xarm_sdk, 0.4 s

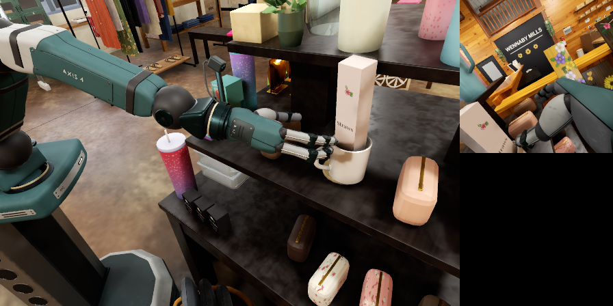R 807 -240 211, 90 29 -33, 31 -95 -1, 80, tips 15 -1 125, 21 94 126, 4 94 125. Camera 687 -625 474, -4 80 -60, 99 -5 -13
arm.set_servo_cartesian([806.5, -240.3, 211.2, -177.9, -71.0, 15.9])
arm.set_gripper_position(712)
arm.move_thumb(15.4, -1.2, 124.6)
arm.move_index(20.9, 94.1, 125.8)
arm.move_middle(4.0, 94.3, 125.3)

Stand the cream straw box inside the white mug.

arm.set_servo_cartesian([797.0, -249.3, 214.9, -178.2, -71.0, 15.6])
arm.move_thumb(15.4, -2.0, 124.3)
arm.move_index(21.0, 94.0, 125.8)
arm.move_middle(4.1, 94.0, 125.4)
